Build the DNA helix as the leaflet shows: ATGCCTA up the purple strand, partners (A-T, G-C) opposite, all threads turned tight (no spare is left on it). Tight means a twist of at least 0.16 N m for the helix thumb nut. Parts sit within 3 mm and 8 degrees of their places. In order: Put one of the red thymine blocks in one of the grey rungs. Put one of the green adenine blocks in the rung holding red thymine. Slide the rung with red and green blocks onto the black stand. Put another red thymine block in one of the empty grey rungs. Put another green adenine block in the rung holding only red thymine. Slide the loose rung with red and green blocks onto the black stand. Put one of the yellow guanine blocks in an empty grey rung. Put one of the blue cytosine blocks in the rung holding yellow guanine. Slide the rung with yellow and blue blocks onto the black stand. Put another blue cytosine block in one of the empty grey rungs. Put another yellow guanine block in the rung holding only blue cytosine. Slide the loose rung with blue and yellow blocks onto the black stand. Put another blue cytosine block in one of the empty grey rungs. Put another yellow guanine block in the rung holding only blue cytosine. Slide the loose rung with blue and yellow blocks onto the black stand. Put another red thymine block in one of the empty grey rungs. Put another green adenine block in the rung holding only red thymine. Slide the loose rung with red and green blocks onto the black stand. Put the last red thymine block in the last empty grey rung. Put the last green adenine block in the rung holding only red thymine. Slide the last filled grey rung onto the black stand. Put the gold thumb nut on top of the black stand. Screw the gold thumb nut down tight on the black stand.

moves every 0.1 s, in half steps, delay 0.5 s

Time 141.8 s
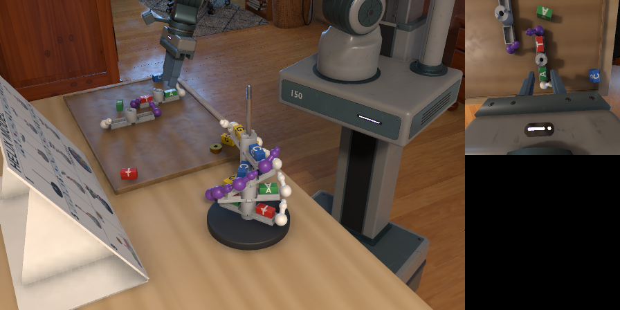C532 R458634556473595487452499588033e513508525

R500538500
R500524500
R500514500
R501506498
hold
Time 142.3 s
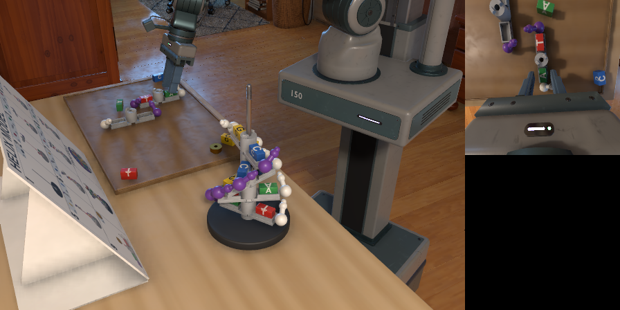C532 R459640556474596486451500587033e510511526

R500500500
R500500500500500500467
hold
hold
hold
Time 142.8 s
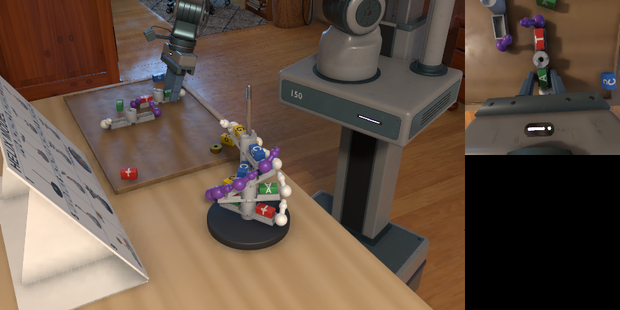C532 R459645556474596485451500587033e505515526

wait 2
R500478500
R503454495500496500500
R509426473498486499500
R517410450498474499500
R524408429500462500500
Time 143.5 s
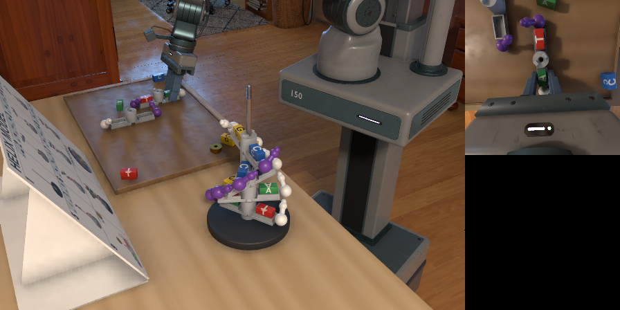C532 R459645556474595485451500587022e505515526

R530416416499456502500e589450490
R531426410499452502500
R533432407500448500500
R534436405500446500500
R536438401498446499500
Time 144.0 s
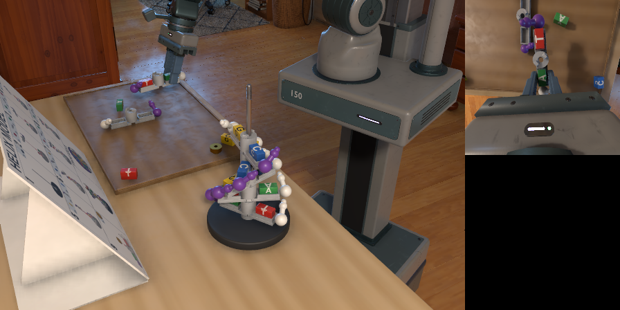C532 R461628548476595481440501580022e517505526

R537440400498444499500
R536442401497442501500
R537446400498442499500
R538448400498442499500
R537450398498442499500
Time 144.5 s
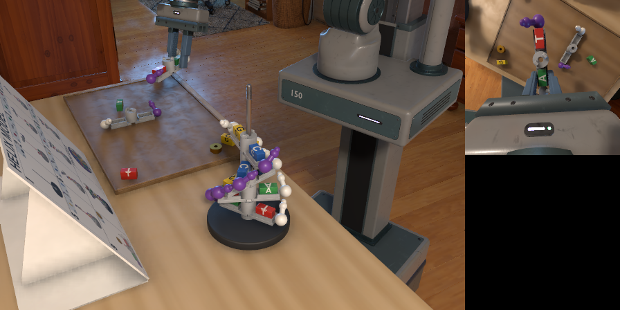C532 R469609523487595473410500543022e539494526

R539452399497442501500
R539454399500442500500
R537456398500444500500e503510463
R537458398498446499500
R538462396498448499500
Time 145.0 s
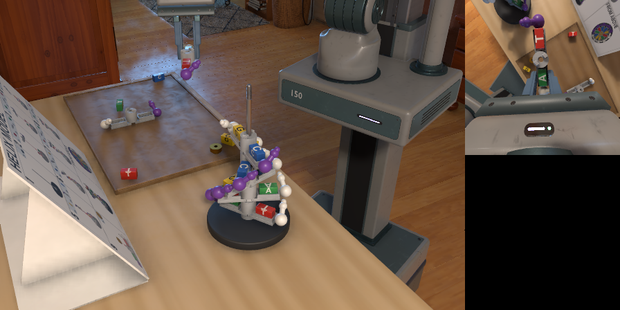C532 R479594496503595469400500491022e550491529

R538464396498450499500
R539470394498454499500
R539476394498460499500
R536484401498466499500
R525496425498478499500
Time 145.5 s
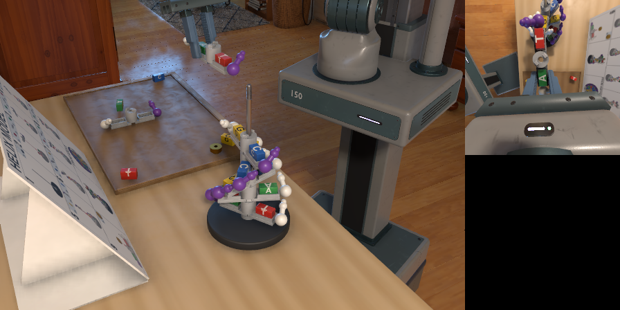C532 R489582468519595475419500442022e551492522

R517504450
R508504477498498499500
hold
hold
hold
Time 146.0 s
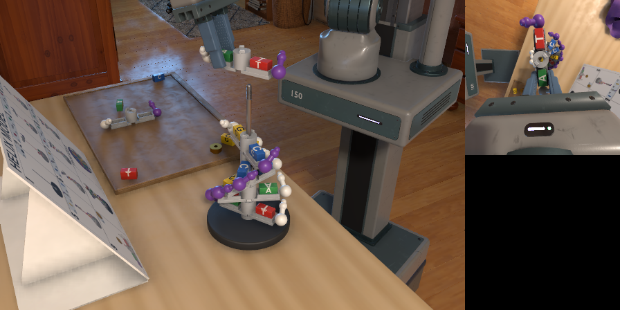C532 R498576441527595483446501416022e548498508

hold
R501504503
R501510503e507500495
R499510502
R500510500
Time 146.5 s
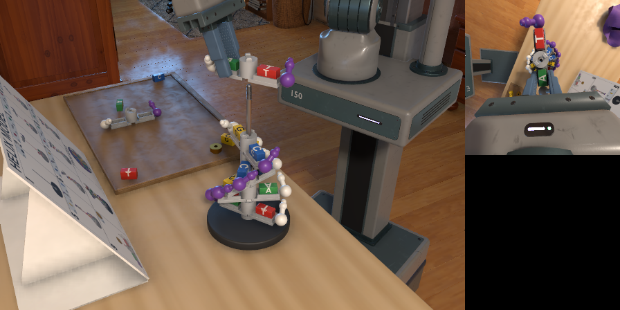C532 R500577436528594483448500415022e547500504

R499510502500502500500
R502510501
R500506500
hold
hold
hold
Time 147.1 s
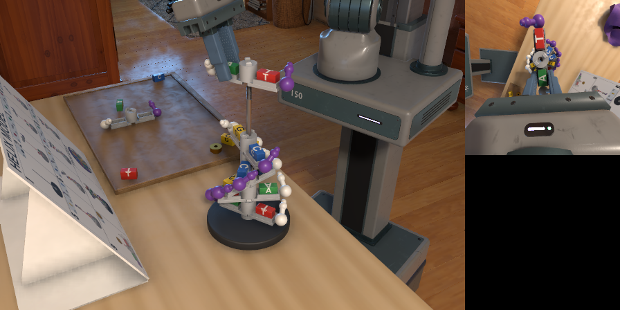C532 R500579437528595483448500415022e548500503

R500504500
R499508502
R499508502
R496506503
hold
R496500503
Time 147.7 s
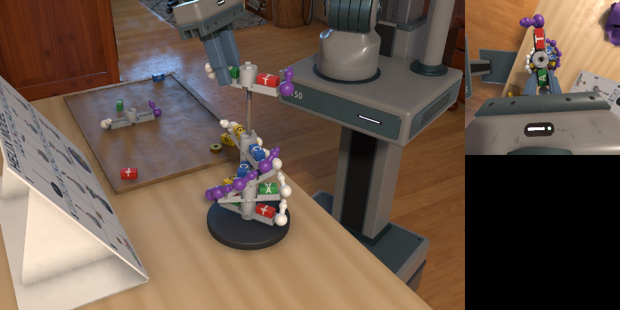C532 R500580437528595483447500415022e548501503

hold
hold
R496512503
R499530502
R499556502
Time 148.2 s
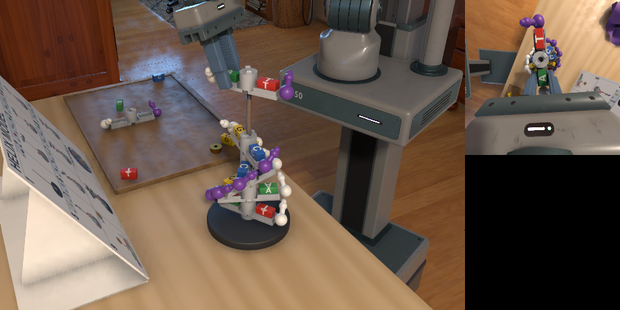C532 R500582437528594483447500415022e547501502

R499574502
R497568501501500503500
R499548502503500504500
R499528502503500504500
R500518500501500503500
R500510500
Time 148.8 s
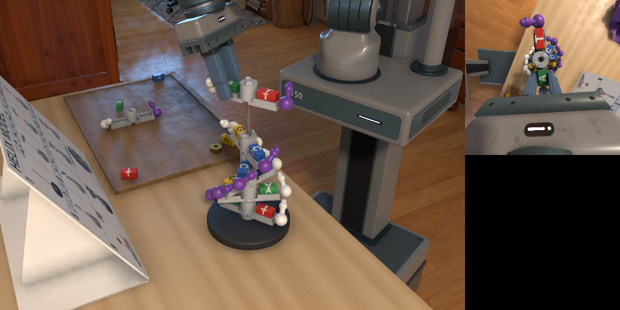C532 R500588437528594483447500415022e547502501

R500506500
R500504500
hold
hold
R500502500500500500511
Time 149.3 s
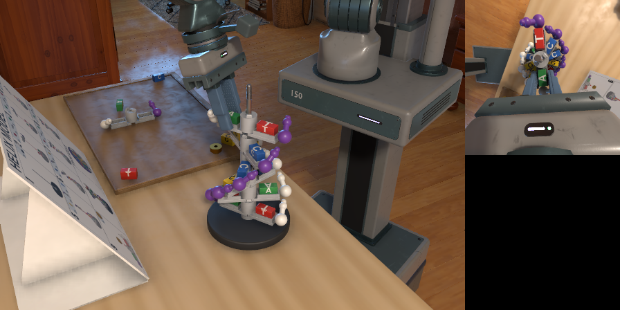C532 R500600437526595485447500415022e545504497

hold
R500500500
hold
hold
hold
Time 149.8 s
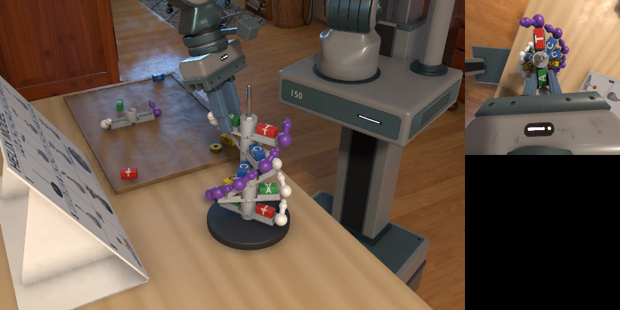C532 R500601437526595484447500415025e545505497

R500478500
R496452503500504500493
R477430513501518503500e514484521
R454428523503534504500
R433462533506558505500
R418506541508580506500
R418536541509588505500
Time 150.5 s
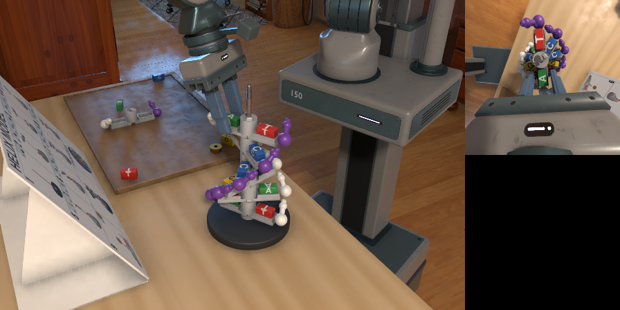C532 R500600437526595484448500415033e545504498

R426548538512590504500e499514472
R432554535512592504500e502522461
R439556531512592502500e499530454
R442558533512592499500e494540447
R445558532511592497500e489546443
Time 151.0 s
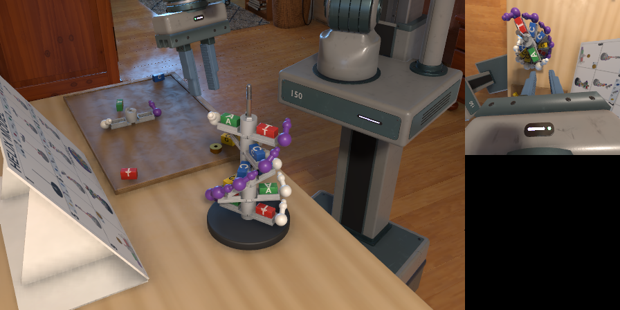C532 R487589444514597479417500444026e547501503

R449560530511592497500e481556441
R450564531510592494500e474564441
R450568531508592493500e465570446
R450572531506590492500e457574453
R451576529505586491500e448578462
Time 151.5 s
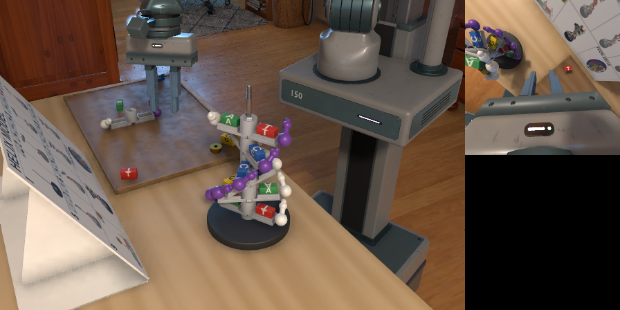C532 R469603454496599486403500526026e546508492

R455576526503578490500e445576471
R467562519501552494500
R480544512499526497500
R491522504
hold
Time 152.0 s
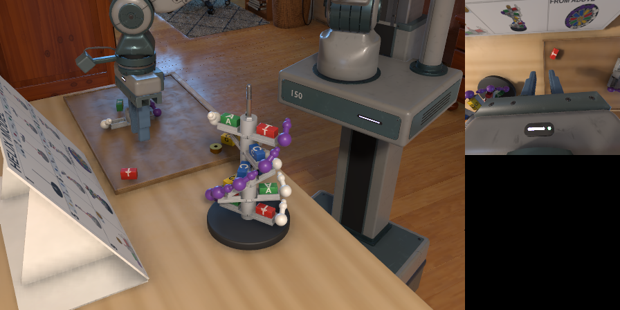C532 R455620462496600499456499590026e538526477

hold
hold
hold
R499516502
R497534501501500503500
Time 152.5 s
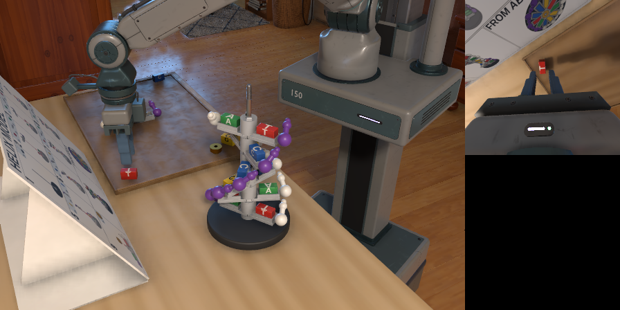C532 R447635467501600501497499600026e528539473

R497538501
R500532500
R500522500
R500512500
R500504500
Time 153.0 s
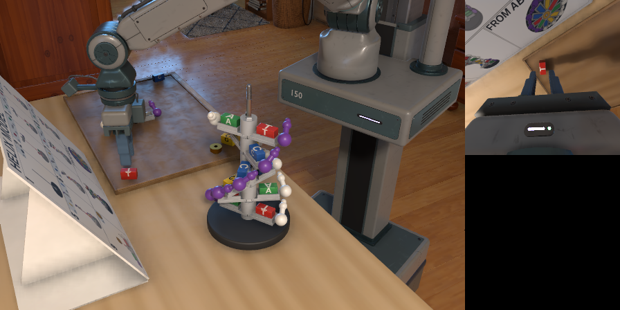C532 R447636467500600500496500600026e527539473

hold
R500502500500500500474
hold
hold
hold
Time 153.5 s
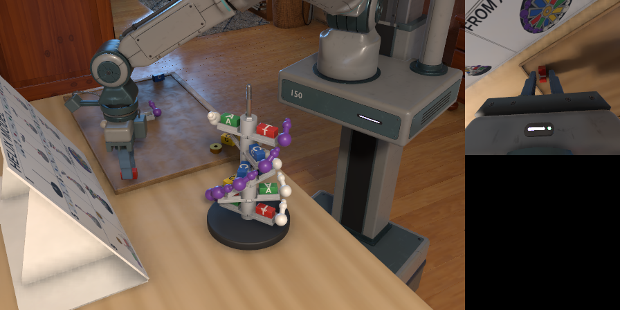C532 R447644467499600501496499600026e526543472

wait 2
R497480510500504500500
R493460521500514500500e508484506
R487454543500548500500e506486505
R483462559500580500500e497494505
R479470566500596500500e491500504
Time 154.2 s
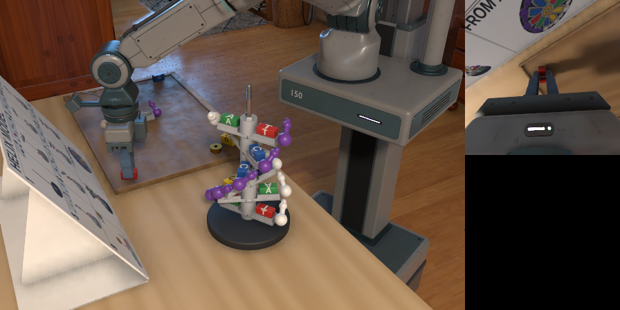C532 R447644467499600501496499600014e526543472

R479478566500598500500e487508502
R479484561500600500500e486512502
R480486560500600500500e483514502
R480488560500598500500e480516503
R480490560500598500500e477518506
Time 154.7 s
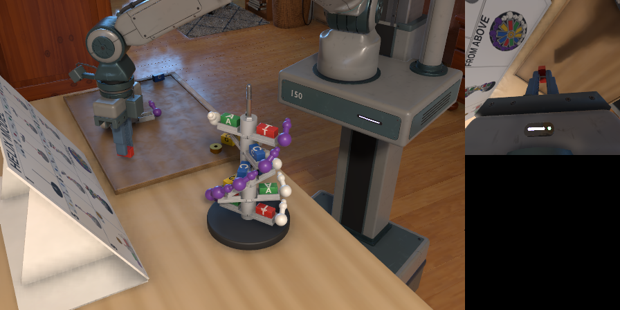C532 R444635477499600501538499592014e526540473

R480492560500600500500e476520508
R481494562500600500500e473522509
R480496564500600500500e470522509
R479500566500598500500e466524514
R478506568500596500500e461526518
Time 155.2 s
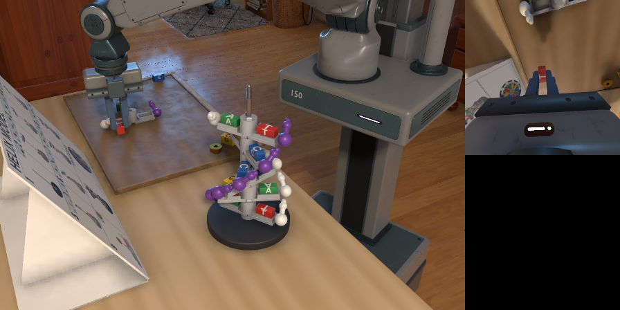C532 R439630494500600501597500525014e522543474

R478512568500590500500e460528520
R482516556502564501500
R489518539502534501500
R495510518500514500500
R499504506
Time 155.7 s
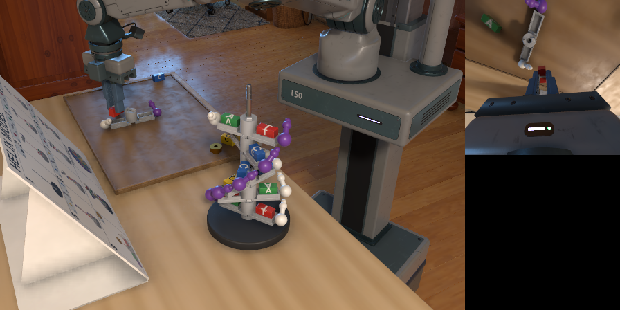C532 R434630511501600501578500437014e514549477

hold
hold
hold
R501520498
R503540499
